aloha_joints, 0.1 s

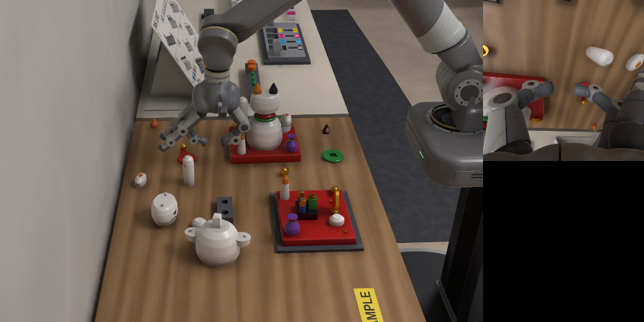R joints 8 32 13 92 -25 62 -16, 661 13 79, 6 1 -100, 99 10 6, 32, tips 0 -28 158, 30 125 157, 0 27 160, -30 120 161. Torso joints 643. Base. Camera 647 1365 904, -3 -84 -54, -100 4 0
[0.147, 0.555, 0.224, 1.612, -0.434, 1.086, -0.272, 0.21, 0.000, -0.028, 0.158, 0.030, 0.125, 0.157, 0.000, 0.027, 0.160, -0.030, 0.120, 0.161, 0.643, 0.000, 0.000, 0.000]

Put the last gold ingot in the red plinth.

[0.147, 0.444, 0.259, 1.766, -0.416, 1.059, -0.316, 0.21, 0.000, -0.028, 0.158, 0.030, 0.124, 0.157, 0.000, 0.026, 0.160, -0.030, 0.124, 0.158, 0.643, 0.000, 0.000, 0.000]
